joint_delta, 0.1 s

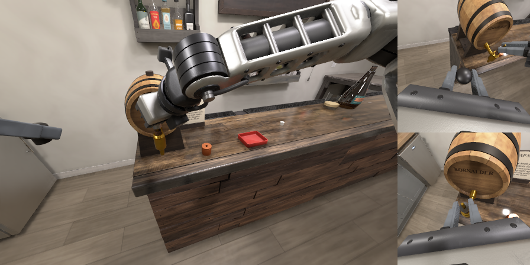R joints 130 31 -107 123 -107 55 76, 447 -8 190, 67 36 -65, 47 -88 0, 22. L joints 97 71 -58 136 -90 76 39, 392 181 226, 66 -37 -66, -50 -87 -1, 32. Torso joints 427. Base. Head -17 33. Camera 126 -26 350, 80 -24 -54, -29 -96 0

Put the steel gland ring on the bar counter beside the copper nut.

R518504520481548511463479 L500500500500500500500490
